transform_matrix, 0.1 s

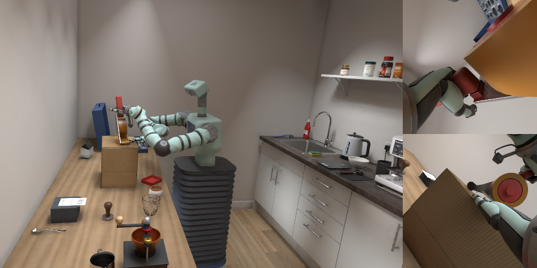R 429 -4 205, 43 12 -89, 86 24 45, 24, tips 46 87 62, 23 120 81, 4 129 86. L 600 -33 445, 96 -26 -9, 24 95 -19, 0, tips 0 -16 102, 15 -27 68, 4 -28 68. Base. Camera 634 1809 733, -31 -92 -21, -95 30 9
right matrix: -0.267 0.862 0.431 0.429 0.964 0.238 0.122 -0.004 0.002 0.448 -0.894 0.205; gripper: 0.024; thumb: 0.046 0.087 0.062; index: 0.023 0.120 0.081; middle: 0.004 0.129 0.086
left matrix: -0.130 0.244 0.961 0.600 -0.159 0.952 -0.264 -0.033 -0.979 -0.187 -0.085 0.445; gripper: 0.000; thumb: 0.000 -0.016 0.102; index: 0.015 -0.027 0.068; middle: 0.004 -0.028 0.068
base: 0.000 0.000 0.000

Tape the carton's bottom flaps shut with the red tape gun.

right matrix: -0.267 0.874 0.405 0.432 0.964 0.241 0.114 -0.004 0.002 0.421 -0.907 0.199; gripper: 0.010; index: 0.022 0.113 0.088; middle: 0.004 0.122 0.094
left matrix: -0.116 0.248 0.962 0.603 -0.233 0.934 -0.269 -0.035 -0.966 -0.255 -0.050 0.443; gripper: 0.001; thumb: 0.001 -0.017 0.102; index: 0.016 -0.028 0.063; middle: 0.004 -0.027 0.059
